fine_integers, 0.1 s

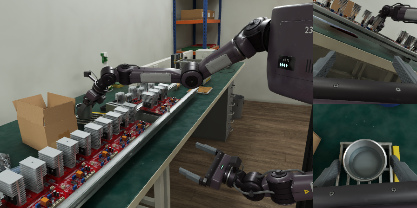R 708 -608 67, 53 -37 -76, -57 -82 0, 96. L 406 -126 -3, 60 -78 17, -78 -53 34, 110. Camera 745 524 428, -31 -90 -31, -94 34 -4
70758,-60825,6691,26402,-8334,9636,9565,40596,-12636,-265,15241,-4419,15257,11000

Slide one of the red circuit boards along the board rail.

68970,-59393,10467,26306,-8465,9554,9565,40572,-12617,-261,15243,-4419,15257,11000
